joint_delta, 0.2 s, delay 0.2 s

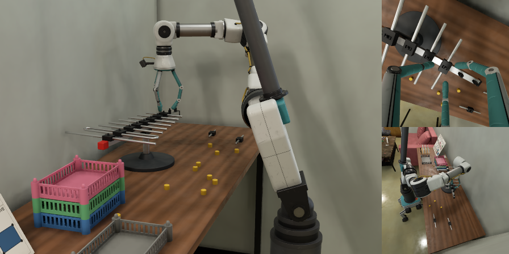R joints 17 123 10 101 -56 90 -57, 493 -399 189, 0 0 -100, -31 -95 0, 53, tips 0 -36 200, 27 16 199, -27 16 200. Torso joints 127. Base. Camera 140 1525 597, 13 -96 -24, -99 -13 0

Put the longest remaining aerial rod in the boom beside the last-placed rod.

R706445360534455579629498t500503499i500500500m500500500 B500500500
